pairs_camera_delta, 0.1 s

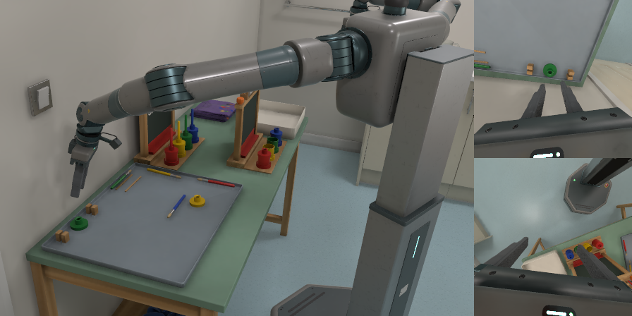R 464 -405 1898, -6 88 46, -74 27 -61, 128. L -488 95 1427, -31 85 43, 1 46 -89, 40. Base. Camera 1671, 6 -89 -46

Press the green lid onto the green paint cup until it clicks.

R: position x=+1 y=+0 z=+1 rotation rx=-0.1 ry=+0.0 rz=+0.0 | L: position x=+0 y=-1 z=+0 rotation rx=+0.0 ry=-0.1 rz=+0.2 | base forward=-6 left=+16 turn_left=-1.6
